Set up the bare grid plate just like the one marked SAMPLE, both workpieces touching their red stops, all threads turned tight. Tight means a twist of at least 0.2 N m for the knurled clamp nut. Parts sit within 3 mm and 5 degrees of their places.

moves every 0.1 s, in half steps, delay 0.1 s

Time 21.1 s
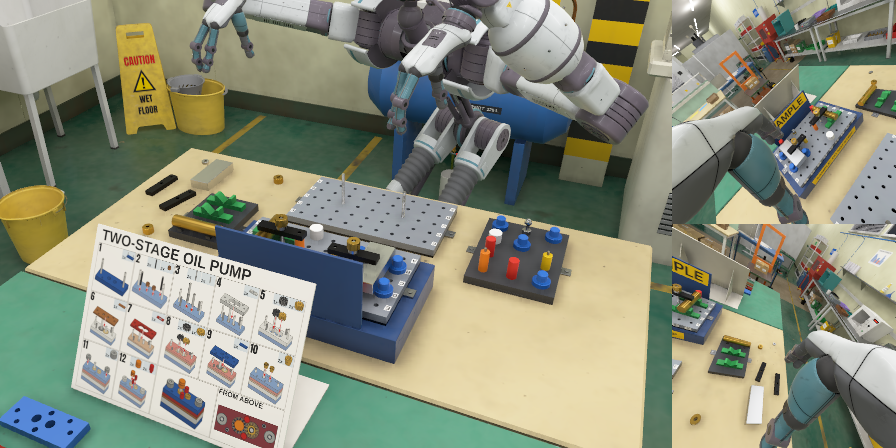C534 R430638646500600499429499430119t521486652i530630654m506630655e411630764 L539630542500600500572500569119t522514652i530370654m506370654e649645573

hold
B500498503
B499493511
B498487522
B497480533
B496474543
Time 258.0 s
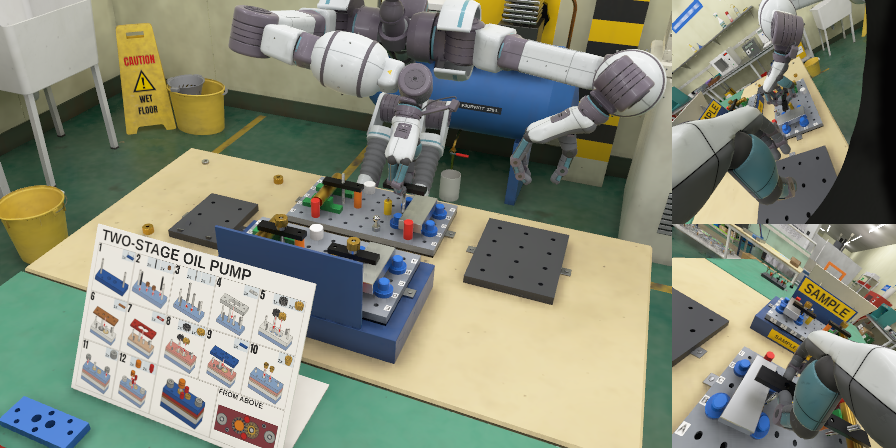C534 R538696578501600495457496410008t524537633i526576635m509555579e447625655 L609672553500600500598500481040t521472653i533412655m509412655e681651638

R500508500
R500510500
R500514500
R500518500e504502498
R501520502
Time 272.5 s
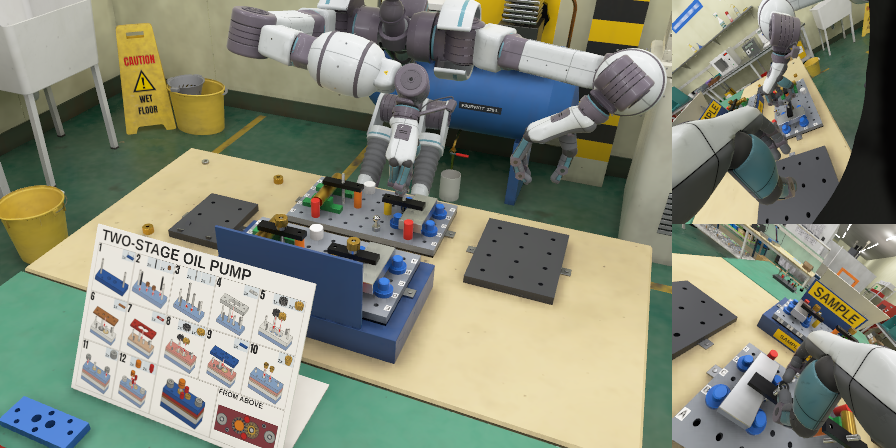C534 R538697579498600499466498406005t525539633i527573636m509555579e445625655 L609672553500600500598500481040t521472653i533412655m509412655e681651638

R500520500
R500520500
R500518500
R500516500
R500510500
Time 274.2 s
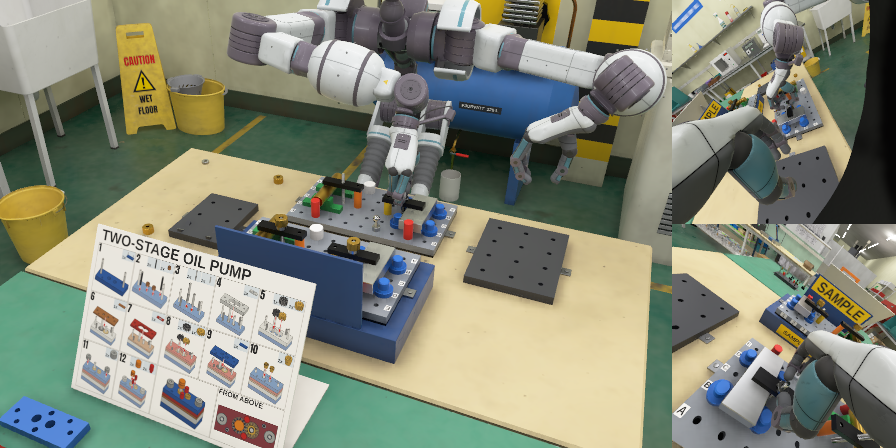C534 R538702578498600499466498406014t524533633i526580635m509555581e445629655 L609672553500600500598500481040t521472653i533412655m509412655e681651638

Rt500499500m500500508
Rt500501500m500501506
hold
hold
R500496500m500500501
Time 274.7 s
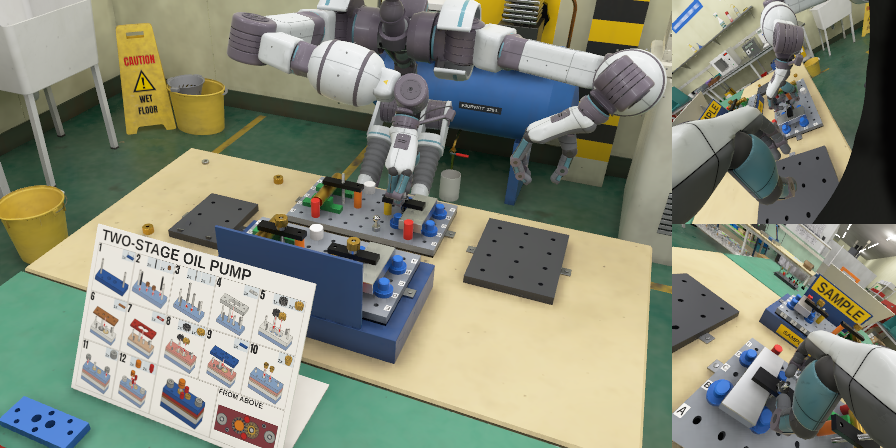C534 R538702578498600499466498406018t524531633i525585635m509554592e445629655 L609672553500600500598500481040t521472653i533412655m509412655e681651638

R500482500
R498466501e503474505
R488452508
R473446517500498500500
R446452532500494500500
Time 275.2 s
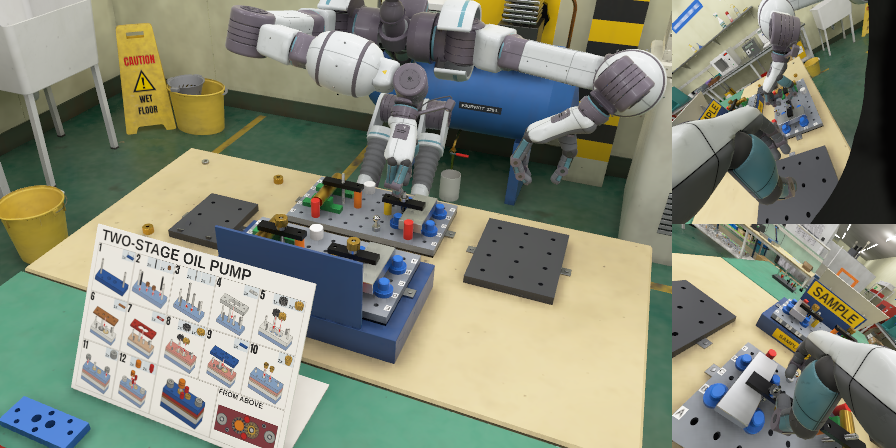C534 R537696579498600498466498406018t524531633i525585635m509554592e444625656 L609672553500600500598500481040t521472653i533412655m509412655e681651638

R422468545500490500500e415482555
R405482553500490500500e403488567
R403492556500490500500e399494576
R404500558502488499500e400510580
R403500556502486499500e402512588
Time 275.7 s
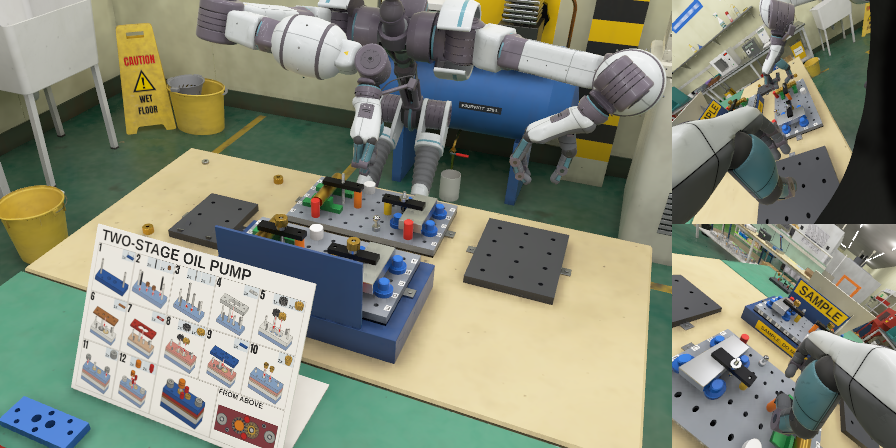C534 R515688592498600497474496403018t524531633i525585635m509554592e423621671 L609672553500600500598500481040t521472653i533412655m509412655e681651638

R401502557502486499500e405514595
R399500558502486499500e412516600
R401498557500486500500e417516607
R401500557500486500500e423518613
R401500557500486500500e428522620
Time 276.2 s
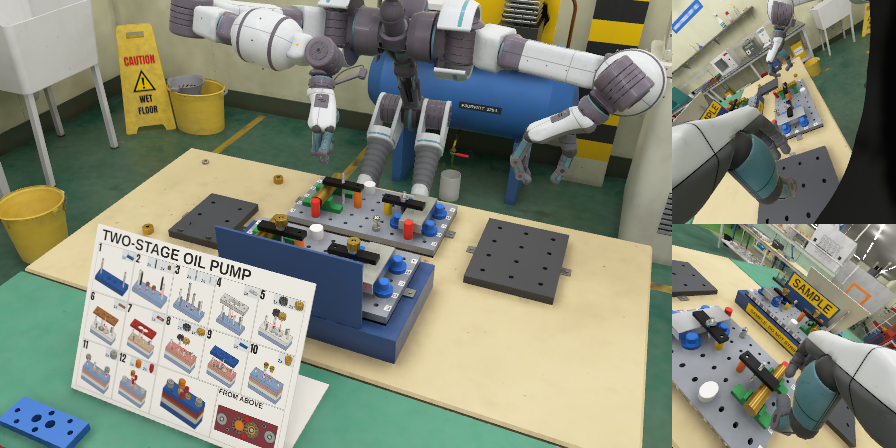C534 R489688607499600496487496401018t524531633i525585635m509554592e399625697 L609672553500600500598500481040t521472653i533412655m509412655e681651638

R401500557502484499500e436528623
R402502559502484499500e443528628
R403500556502484499500
R403500556500484500500
R401500557500484500500
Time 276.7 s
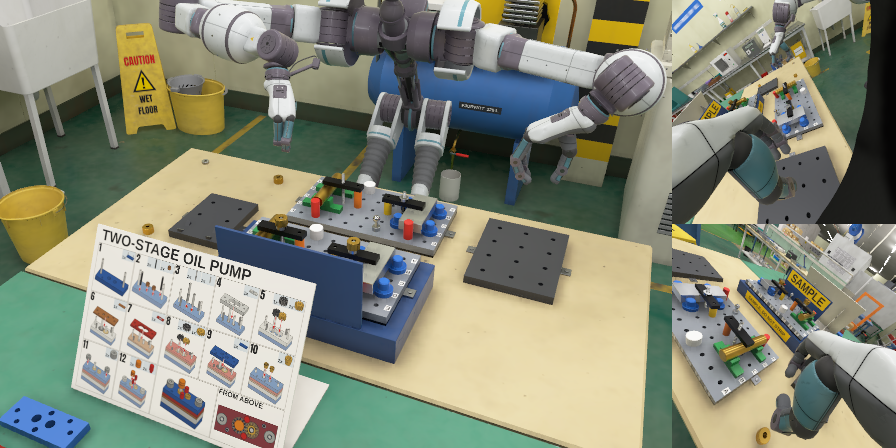C534 R464688623499600496502496400018t524531633i525585635m509554592e383632730 L609672553500600500598500481040t521472653i533412655m509412655e681651638

R401502557500484500500e477536630
R401502557501486497500e488528625
R403506556501486497500
R403508556500486500500
R403516556500486500500
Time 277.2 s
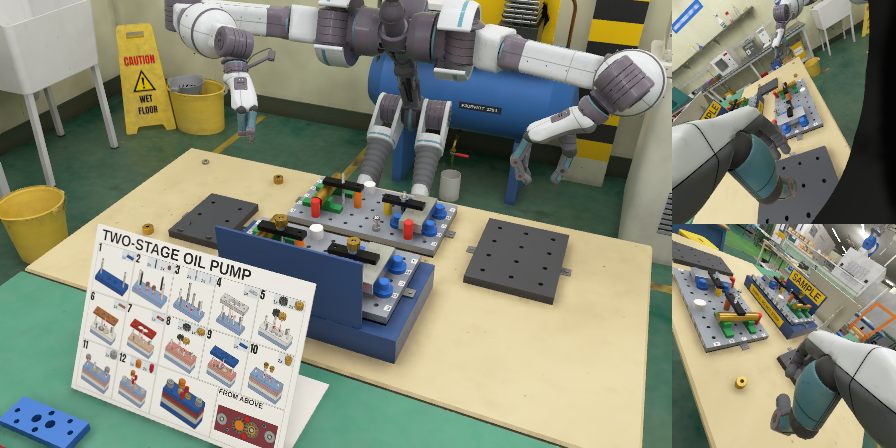C534 R438689638500600495515495401018t524531633i525585635m509554592e378642764 L609672553500600500598500481040t521472653i533412655m509412655e681651638

R402520555502486499500
R404528554502486499500
R407536552500488500500
R417550550500490500500
R425562544500490500500
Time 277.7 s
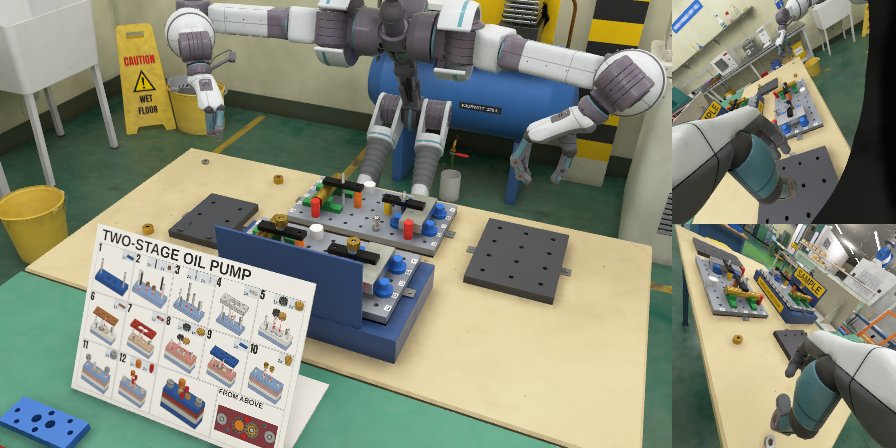C534 R413696653501600494527494404018t524531633i525585635m509554592e381652789 L609672553500600500598500481040t521472653i533412655m509412655e681651638

R443568533500492500500
R462570522500494500500
R481564511
R491554504502496499500
R498530501
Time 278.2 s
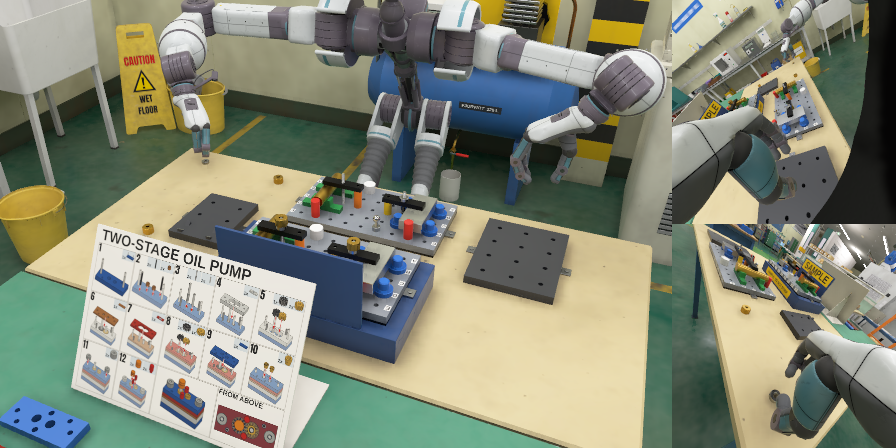C534 R402714659502600494533494406018t524531633i525585635m509554592e383655799 L609672553500600500598500481040t521472653i533412655m509412655e681651638

hold
hold
R500500500
R500502500
R500514500499500503500
R502524499
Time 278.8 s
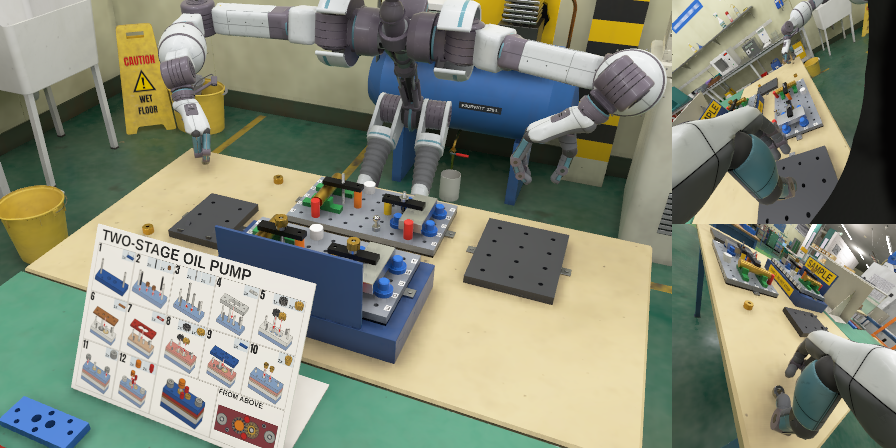C534 R402716659502600495534494406018t524531633i525585635m509554592e383655798 L609672553500600500598500481040t521472653i533412655m509412655e681651638

R502526499
R500522500
R500514500
hold
hold
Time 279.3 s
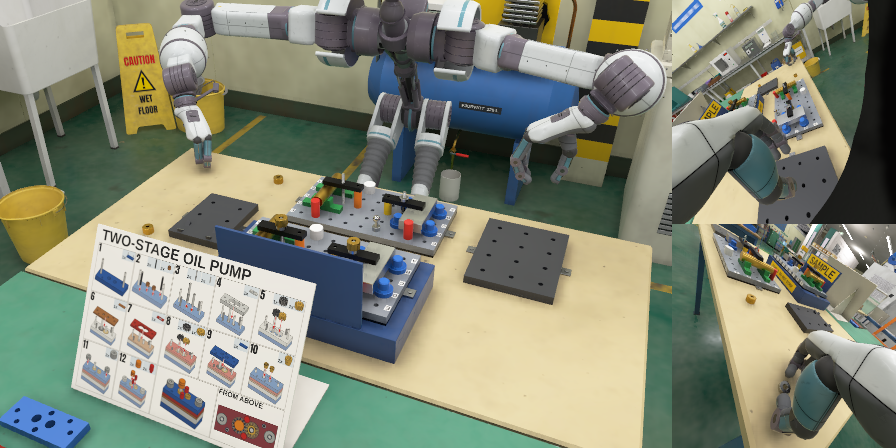C534 R402721659501600494534494406018t524532633i525585635m509554592e383655798 L609672553500600500598500481040t521472653i533412655m509412655e681651638

R499504498t500500501
Rt500501501i500498500
Rt500504501i501495500
hold
Rt500504500i501495500
Ri500495500
Ri500495500
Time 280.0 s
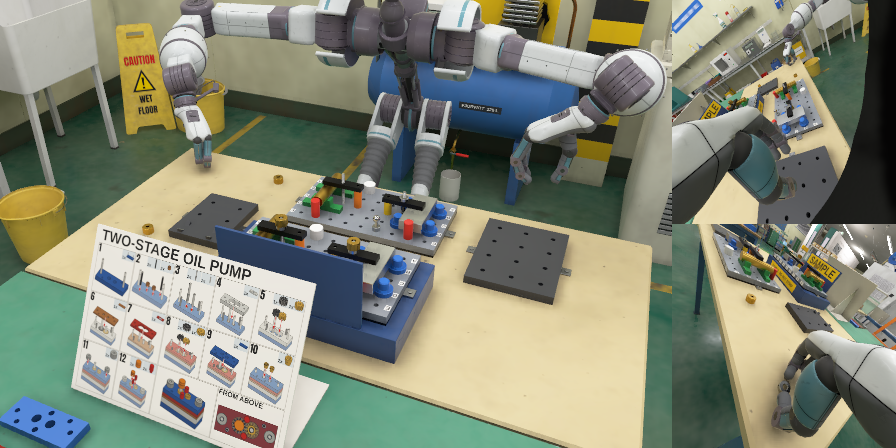C534 R402721659501600494534495406012t524535633i526580635m509554592e383655798 L609672553500600500598500481040t521472653i533412655m509412655e681651638

Rt500502501i501495501
Rt500503501i501496501
Rt500501500i500499500
Rt500505498i500495497m500500498
Rt501509496i501491495m500499496
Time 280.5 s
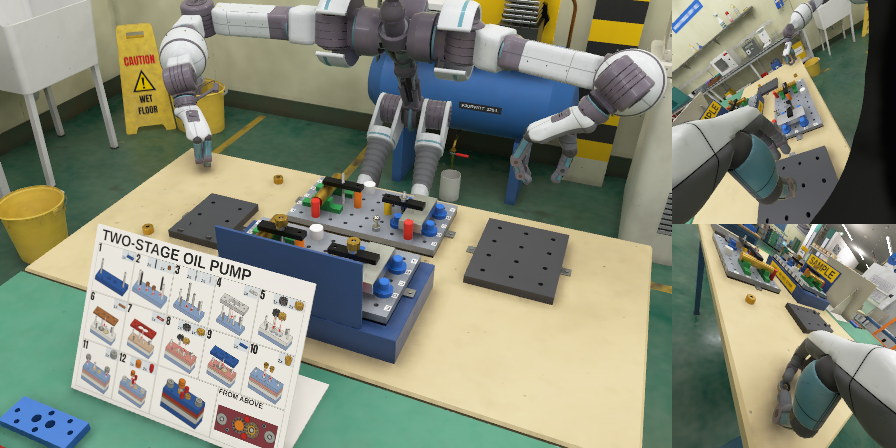C534 R402721659501600494534494406007t524537633i527574636m509554592e383655798 L609672553500600500598500481040t521472653i533412655m509412655e681651638

Rt501510495i502490494
R500502500t501511496i502489495m500500496
R500490500t501512496i502488495m500500496
R500474500m500500496
R504454498m500500496
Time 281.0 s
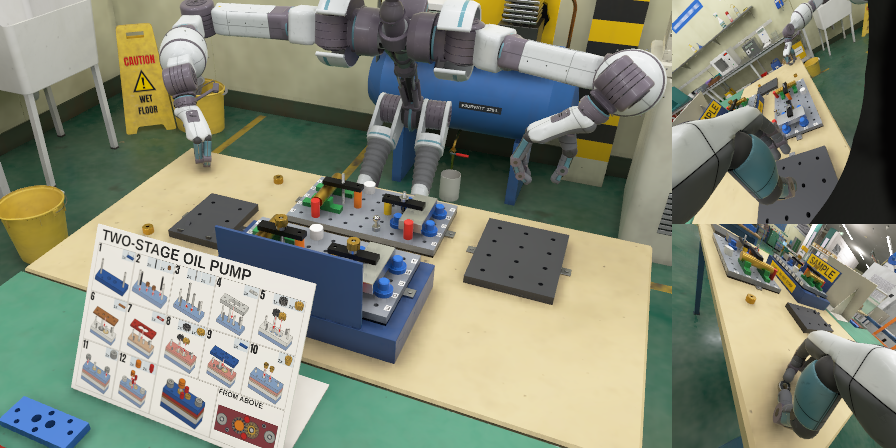C534 R402721659501600494534494406005t524538632i527574635m509554587e383655798 L609672553500600500598500481040t521472653i533412655m509412655e681651638

R507438497
R516424488t502512495m500500496
R526418481
R544418471
R559422461m500502498
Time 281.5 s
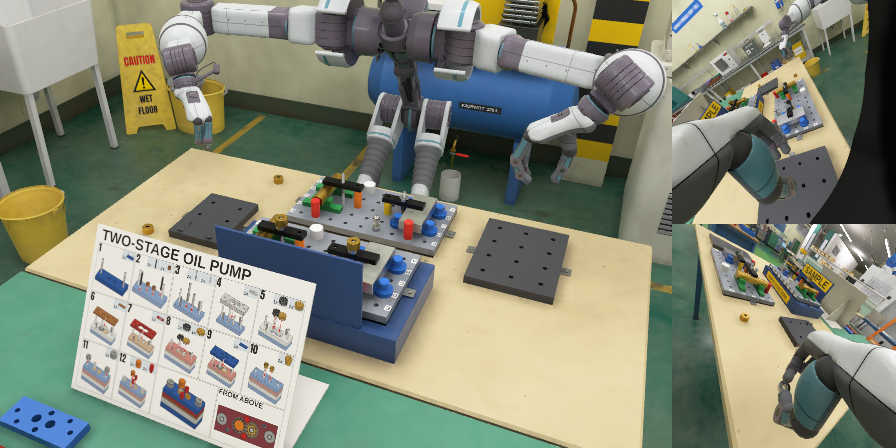C534 R405704657501600494534494406005t524538633i527573636m509554581e383654796 L609672553500600500598500481040t521472653i533412655m509412655e681651638

R571434454e486472436 Le502500499
R577448448e488466426
R585458445e488464422
R589470445e491468414
R590476443e494466410
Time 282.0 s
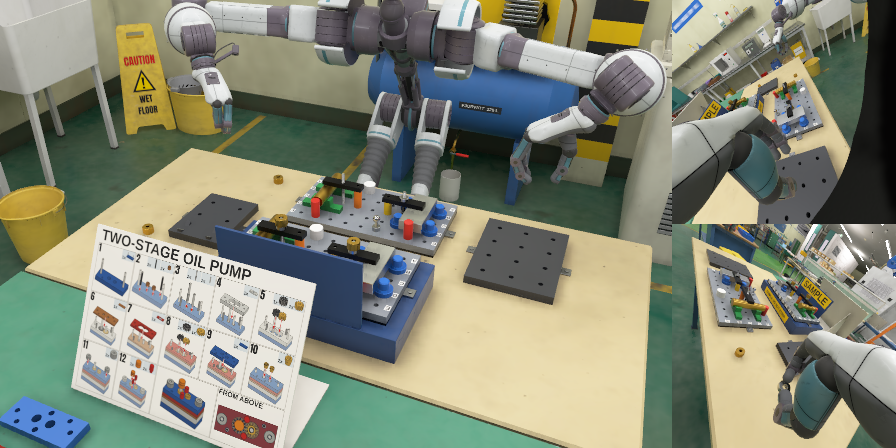C534 R422689646501600494534494406006t524538633i527573636m509556579e379647779 L609672553500600500598500481040t521472653i533412655m509412655e681651638

R589484441e497464409
R590488443499500498500
R590492443
R592496442
R592500442e516470398
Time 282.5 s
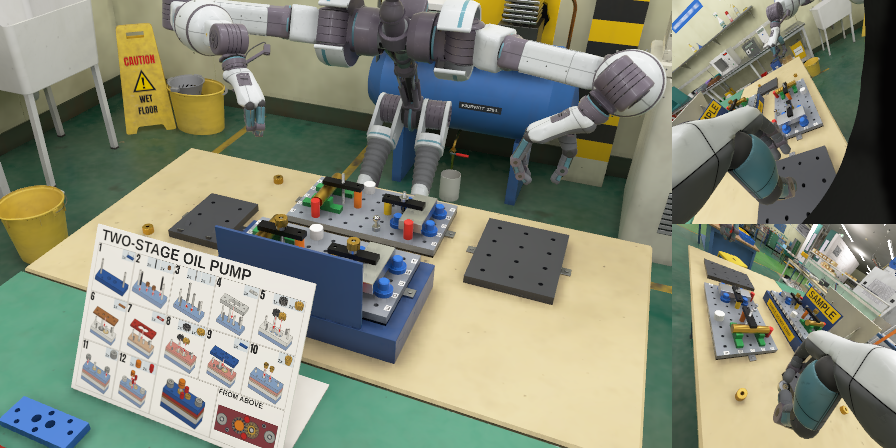C534 R447683629501600495534495406006t524539633i527573636m509556579e378638754 L609672553500600500598500481040t521472653i533412655m509412655e680652638

R592500442e523468397
R592500442e529468396
R592500442e533474396
R591500440e540476396
R591500440e543478398
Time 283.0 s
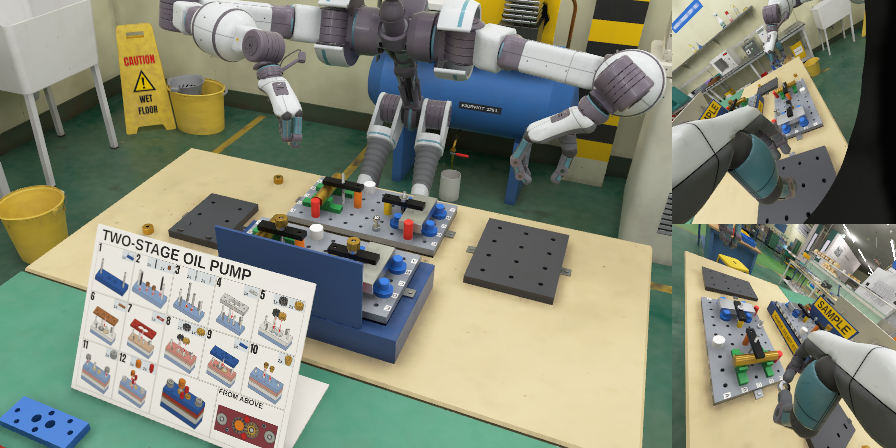C534 R469684615502600495534495406006t524539633i527573636m509556579e384630726 L609672553500600500598500481040t521472653i533412655m509412655e681652638

R589500441e547478403
R586502447
R578506450
R566514456
R553522467e535502446
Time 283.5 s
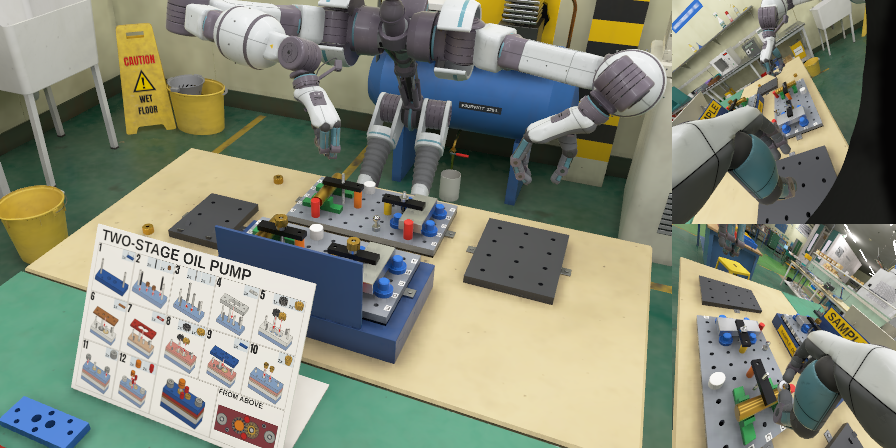C534 R492684600502600495534495406006t524539633i527573636m509556579e396626701 L609672553500600500598500481040t521472653i533412655m509412655e681651638

R531532481e521504468
R512534492
R502522499
R498510501
hold
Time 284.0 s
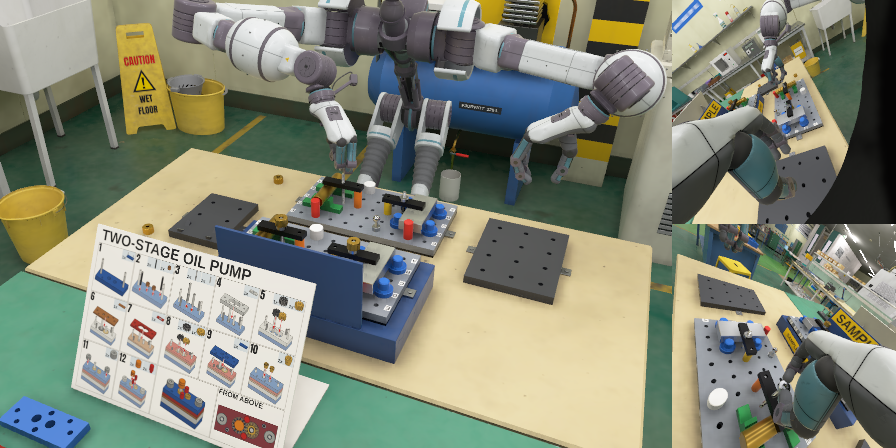C534 R502691594502600495534494406006t524539633i527573636m509556579e401627692 L609672553500600500598500481040t521472653i533412655m509412655e681651638

R500500500
hold
hold
R500504500502500499500
R499508498503500496500
R499510498
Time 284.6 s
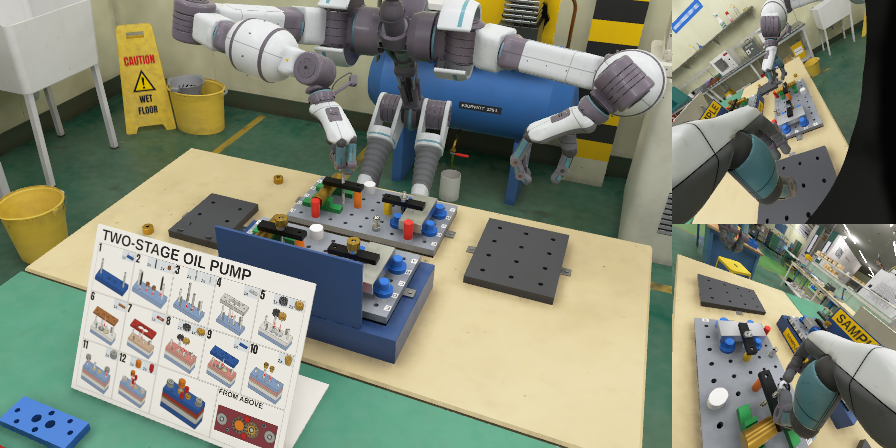C534 R502691594502600495534494406006t524539633i527573636m509556579e401628692 L609672553500600500598500481040t521472653i533412655m509412655e681651638

R500508500
R500508500
R500508500
R500512500
R500516500
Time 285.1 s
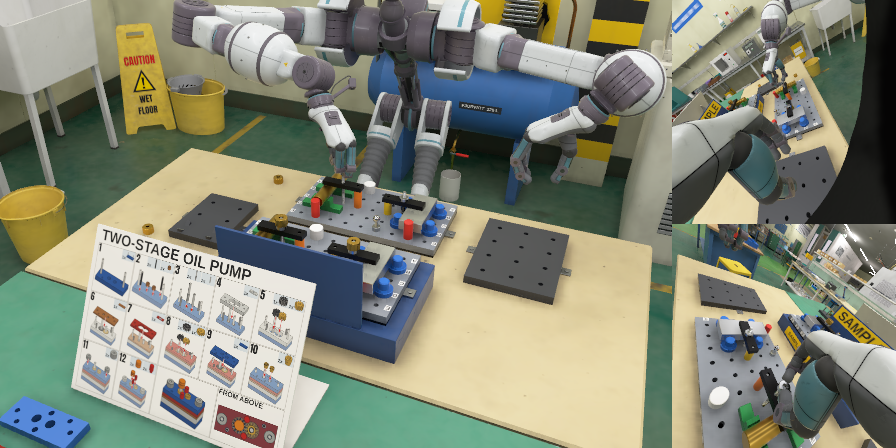C534 R502694593503600496534495406006t524539633i527573636m509556579e401629692 L609672553500600500598500481040t521472653i533412655m509412655e681651638

R500518500
R500518500
R500518500
R500518500
hold
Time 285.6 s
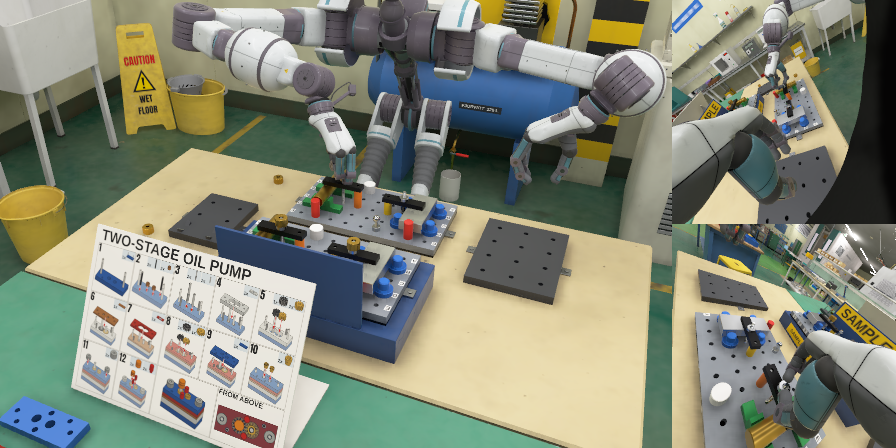C534 R502698593503600496534495406006t524539633i527573636m509556579e401632691 L609672553500600500598500481040t521472653i533412655m509412655e681651638

hold
hold
hold
Rt502509496i501491495
Rt501503499i501497499
Rt500499500i500501500
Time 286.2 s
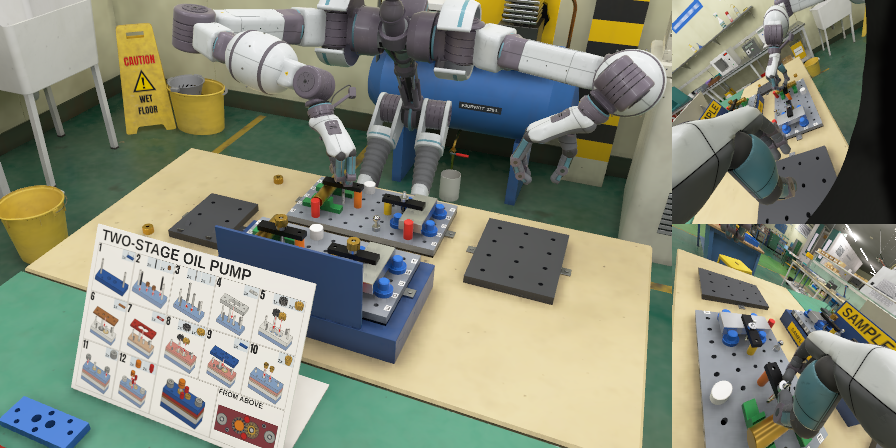C534 R502699593503600496534495406006t524538633i527573636m509556579e401633691 L609672553500600500598500481040t521472653i533412655m509412655e681651638

hold
Rt500498500i500501500
Ri500501500
Rt500496500i500504500
Rt500495500i499509499m500499504
Ri499507499m500500507
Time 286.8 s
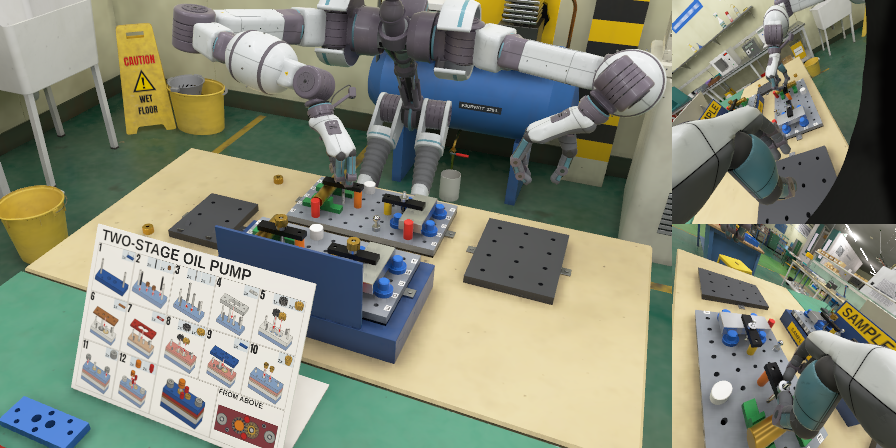C534 R502699593503600496534495406011t524535633i527577636m509556579e401633691 L609672553500600500598500481040t521472653i533412655m509412655e681651638

Rt500499500i499504500m500500507
Rt500502500m500500508
Rm500499506
R500496500i500499500m500499505
R500482500e504484500
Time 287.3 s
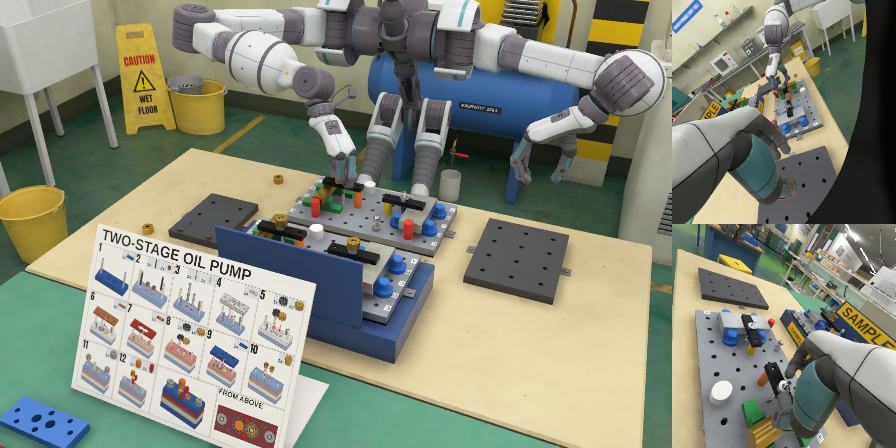C534 R502699593503600496534495406015t524534633i526583635m509555590e401633691 L609672553500600500598500481040t521472653i533412655m509412655e681651638

R500466500m500500502e501474506
R500446500
R500436500
R500434500
R500444500e503470507
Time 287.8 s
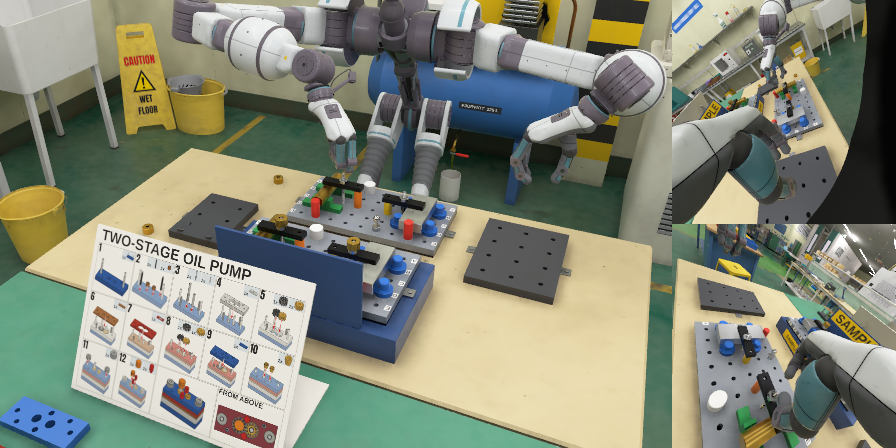C534 R502687593503600495534494406013t524535633i526582635m509554593e401627693 L609672553500600500598500481040t521472653i533412655m509412655e681651638

R500466500
hold
R500500500
hold
hold
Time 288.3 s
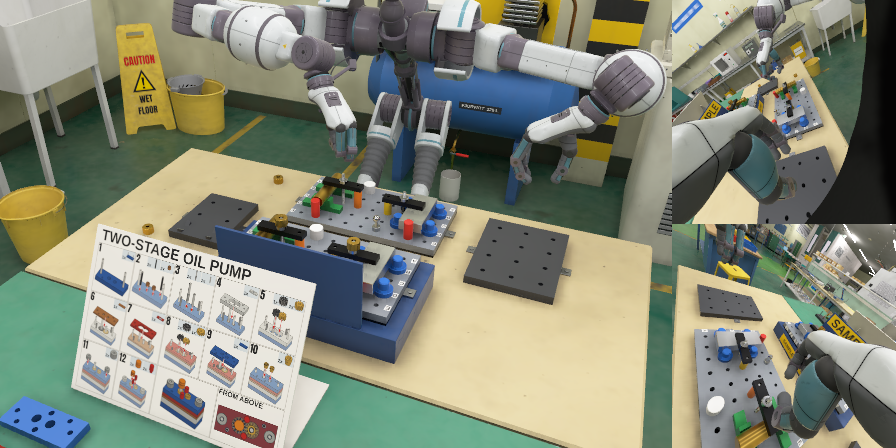C534 R502681593503600496534495406013t524535633i526582635m509554593e402623693 L609672553500600500598500481040t521472653i533412655m509412655e681651638

Rt500496505i500505507m499500505
Rt500484516i500520517m499502524
Rt502466520i504536518m498528550
Rt501462514i505538510m500567553
Rt499471503i506521502m501564533
Rt496486498i505507500m503545510
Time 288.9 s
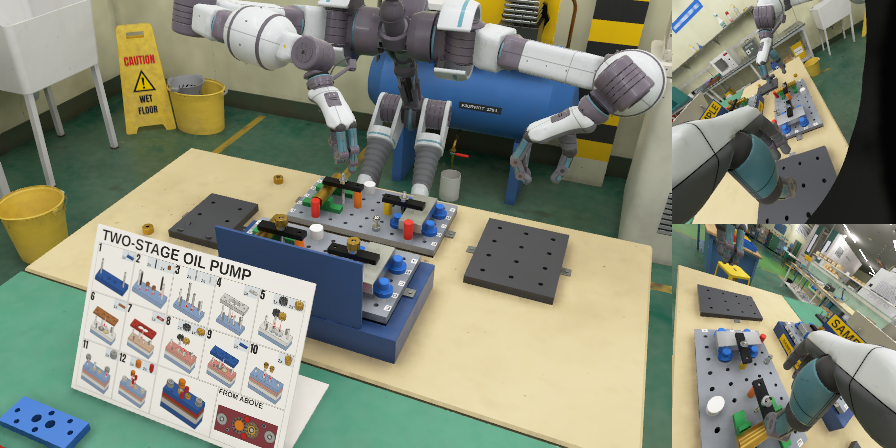C534 R502681593503600496534495406078t525502654i528619655m506582645e402623694 L609672553500600500598500481040t521472653i533412655m509412655e681651638

Rt496493498i503504499m502520500
Rt498496499
Rm500504499
Ri501502500
R494500505t500503501i501499500m500496500
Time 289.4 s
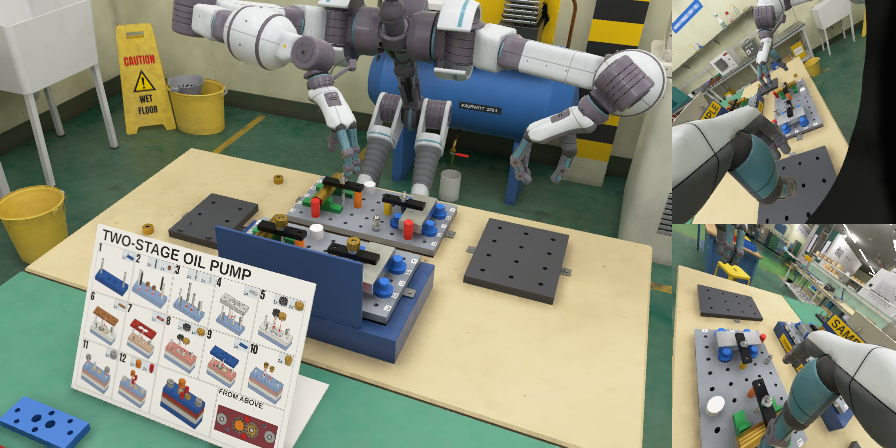C534 R502681594503600496534495406119t521486652i533625655m509630655e402623694 L609672553500600500598500481040t521472653i533412655m509412655e681651638

R484500514500496500500t500507501i501495499m500493500
R474500521500494500500t500510501i500491500m500490500
R468500526500492500500t500511500i500491499m500489500
R465500529503490501500t500510500i500490500m500489500
R461500534503488501500t500510500i500490500m500489500e474504543
